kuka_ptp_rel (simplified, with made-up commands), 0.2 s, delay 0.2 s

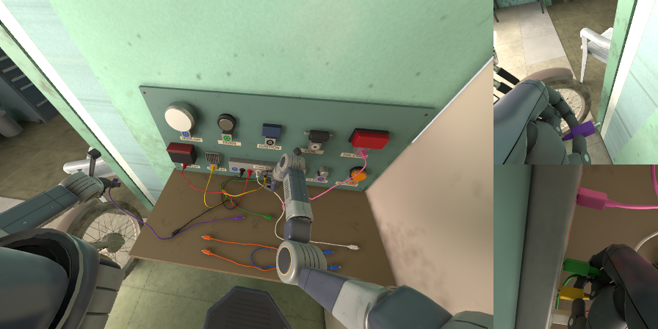R joints -34 40 36 56 -5 -74 118, 603 10 93, 43 74 -52, -17 -50 -85, 0, tips 13 37 105, 18 58 109, 7 45 63, -10 43 56, -22 42 51. L joints 98 80 -115 93 32 -47 128, 417 581 179, 52 -9 -85, 0 -99 10, 3, tips 19 -33 108, 18 -55 109, 7 -45 63, -10 -44 55, -22 -42 50. Torso joints 739. Base. Camera 104 15 757, 64 9 -76, 15 -99 0

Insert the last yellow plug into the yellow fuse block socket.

R: PTP_REL {A1 -0.23, A2 -0.36, A3 0.06, A4 0.59, A5 0.14, A6 -0.20, A7 0.01}
L: PTP_REL {A1 0.03, A2 0.01, A3 0.00, A4 0.06, A5 -0.02, A6 -0.03, A7 0.02}
L: GRIP(0.0)
